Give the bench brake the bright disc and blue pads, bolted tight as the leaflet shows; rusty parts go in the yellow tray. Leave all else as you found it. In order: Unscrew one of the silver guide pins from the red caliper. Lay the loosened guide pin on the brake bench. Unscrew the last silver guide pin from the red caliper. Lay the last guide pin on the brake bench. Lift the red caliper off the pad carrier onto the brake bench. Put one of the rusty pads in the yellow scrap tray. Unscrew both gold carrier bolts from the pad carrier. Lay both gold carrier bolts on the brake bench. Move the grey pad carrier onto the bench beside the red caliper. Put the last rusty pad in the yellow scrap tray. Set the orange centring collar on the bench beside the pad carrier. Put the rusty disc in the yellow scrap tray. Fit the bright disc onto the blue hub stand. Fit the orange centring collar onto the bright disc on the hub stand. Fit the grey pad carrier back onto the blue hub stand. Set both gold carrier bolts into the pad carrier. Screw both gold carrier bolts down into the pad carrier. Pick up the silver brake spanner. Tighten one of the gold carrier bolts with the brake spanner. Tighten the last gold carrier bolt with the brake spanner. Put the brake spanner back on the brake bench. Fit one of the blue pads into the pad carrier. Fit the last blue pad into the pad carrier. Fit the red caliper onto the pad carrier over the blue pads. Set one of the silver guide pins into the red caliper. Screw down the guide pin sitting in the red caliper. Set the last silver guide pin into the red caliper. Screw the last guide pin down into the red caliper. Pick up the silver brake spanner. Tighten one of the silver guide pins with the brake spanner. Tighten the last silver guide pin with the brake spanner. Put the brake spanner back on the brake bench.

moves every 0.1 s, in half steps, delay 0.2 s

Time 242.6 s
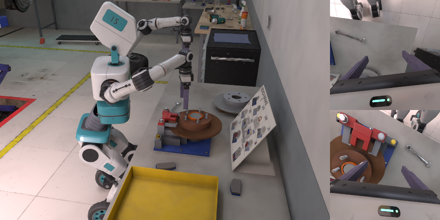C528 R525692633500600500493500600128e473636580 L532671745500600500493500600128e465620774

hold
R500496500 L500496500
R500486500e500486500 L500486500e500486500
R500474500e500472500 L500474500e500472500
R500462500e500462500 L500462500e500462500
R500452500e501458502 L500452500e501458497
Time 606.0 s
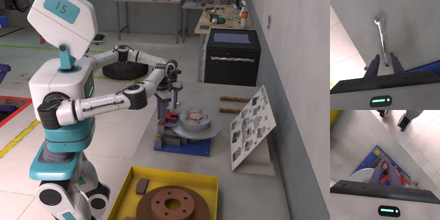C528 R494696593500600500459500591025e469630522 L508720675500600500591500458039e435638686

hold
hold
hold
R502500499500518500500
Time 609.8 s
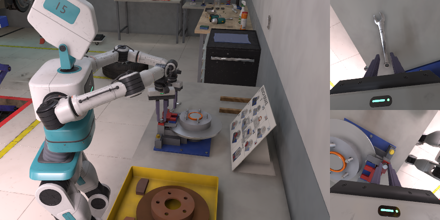C528 R494697593500600500401500487025e466617524 L508720676500600500591500458039e435638686

R498500501500482500500
R498500501500440500500
R500502500500404500500
R500502500500390500500
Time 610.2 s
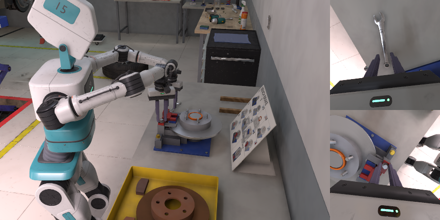C528 R494697593500600500402500481025e466618524 L508720676500600500591500458039e435638686

R500500500500390500500
R500498500500390500500
R500500500500388500500
R500500500500388500500
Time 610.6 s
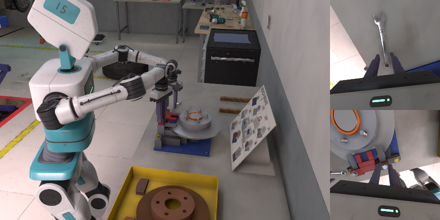C528 R494697593500600500451500413025e468621523 L508720676500600500591500458039e435638686

R500500500500390500500
R500502500500390500500
R500500500500388500500
R500500500502388499500
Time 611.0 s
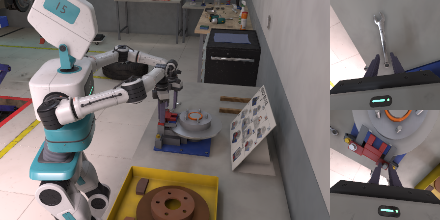C528 R494697593500600500522500403025e468623523 L508720676500600500591500458039e435638686

R500500500500390500500
R500500500500390500500
R500500500500388500500
R500500500500388500500
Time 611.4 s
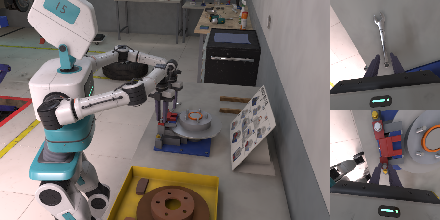C528 R494697593500600500592500461025e469626522 L508720675500600500591500458039e435638686

R500500500500390500500
R500500500500390500500
R500500500500388500500
R500500500500388500500
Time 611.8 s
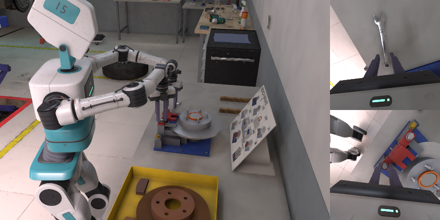C528 R494697593500600500591500542025e469628522 L508720676500600500591500458039e435638686

R500500500500406500474
R500500500500450500500
hold
hold
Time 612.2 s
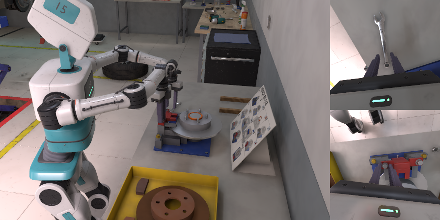C528 R494697593500600500539500592025e469629522 L508720676500600500591500458039e435638686

R499500498498500501500
hold
R500500500500518500500
R500500500500560500500
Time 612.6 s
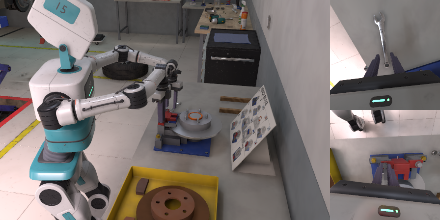C528 R494697593500600500537500593015e469629522 L508720676499600500591500458039e435638686

R500500500500594500500
R500500500500606500500e498486501
R500500500500608500500
R500500500500608500500
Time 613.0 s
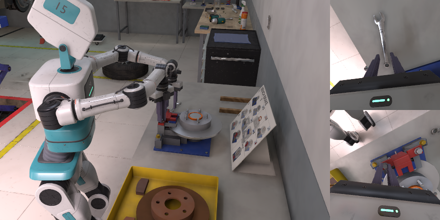C528 R494697593500600500577500563015e469629522 L508720675500600500591500458039e435638686

R500500500500608500500
R500500500500610500500
R501500502500610500500
R501500502500608500500
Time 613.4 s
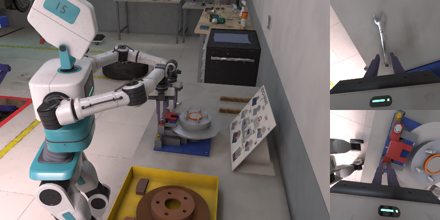C528 R494697593500600500600500498015e469626522 L508720676500600500591500458039e435638686

R503500501500608500500
R503500501500610500500
R503500501500610500500
R503500501500608500500
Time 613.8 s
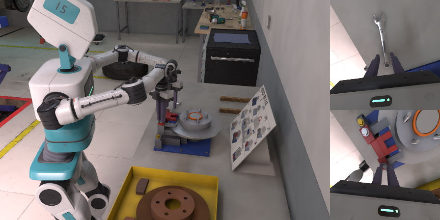C528 R494697593500600500558500419015e469625522 L508720676500600500591500458039e435638686

R503500501500608500500
R504500498500610500500
R504500498500610500500
R504500498500610500500e496484505
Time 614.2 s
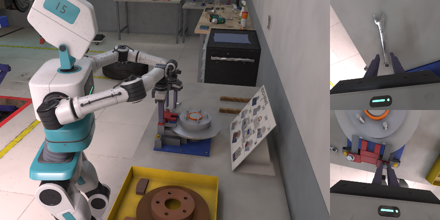C528 R494697593500600500480500402015e468623523 L508720676500600500591500458039e435638686

R504500498499610498500
R504500498499608498500
R503500496500592500500
R501500497500554500500
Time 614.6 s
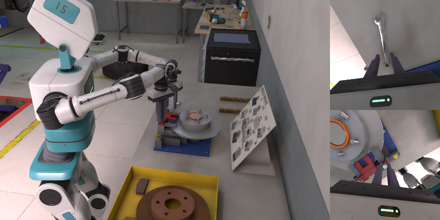C528 R494697593500600500415500448015e467620523 L508720676500600500591500458039e435638686

hold
hold
R501500502500502500511 L500512500
R501498502 L499526498499498498500
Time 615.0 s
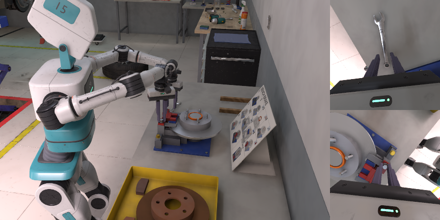C528 R494697593500600500403500477017e467618524 L508720675500600500591500458039e435638686

R501478502 L499538498
R500458500 L500540500
R500462500 L500524500
R499488498
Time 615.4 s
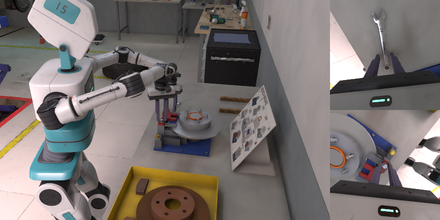C528 R494696593500600500403500477025e467618524 L508725675500600500591500459039e435640686

hold
hold
L500500500502500499461
hold
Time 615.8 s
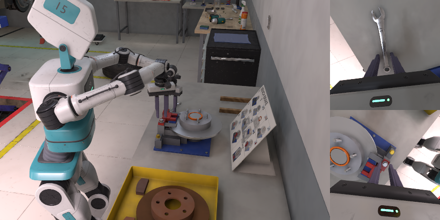C528 R494691593500600500402500478028e466615523 L508729675500600500591500459039e436642685

hold
hold
hold
hold
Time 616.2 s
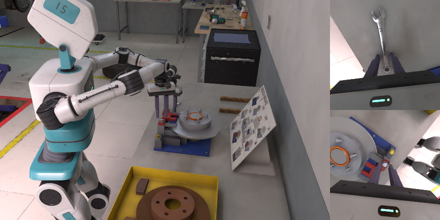C528 R494691593500600500402500478028e466615523 L508729675501600500591500459039e436641685

hold
hold
R501496477 L500480500
R504490448 L498456492
R505482413 L485428456500504500500
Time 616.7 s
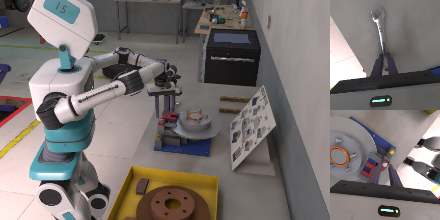C528 R494691592500600500402500478028e466615523 L508728675500600500591500459016e436641685

R505478388 L468412417500510500500
R505474376 L462406400500512500500
R504474377 L460408397498512501500
R504476377 L460412397499512503500e505464493
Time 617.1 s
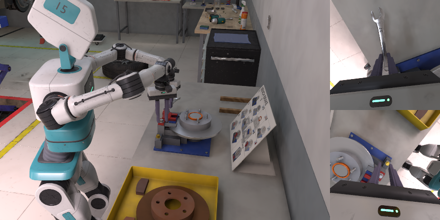C528 R495687572501600501402501478028e467611506 L504712663501600500589499455016e433636687

R505478379 L459414395499512503500e515462485
R507478383 L458422389501510502500e523460476
R505480392e463494420 L456436385500510500500
R503484421 L454452382498512501500
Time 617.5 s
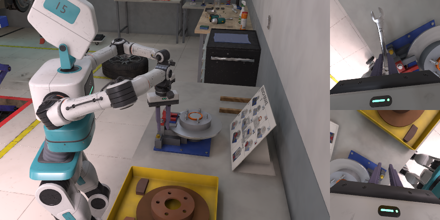C528 R496682546501600501402501478028e463608481 L495693641501600500585499447016e434628686

R501488452 L454466377498512501500
R502496478 L453482373498512501500
R501500493 L451492369498512501500
R500500500 L449498368500510500500
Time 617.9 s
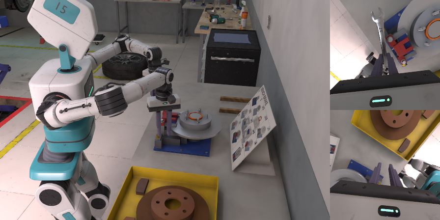C528 R497678531500600501402500478028e456607468 L485684615501600500580499440016e441621678

L448500367500510500500e553474409
L448500367498512501500
L451504372498512501500
L459522391497512499500
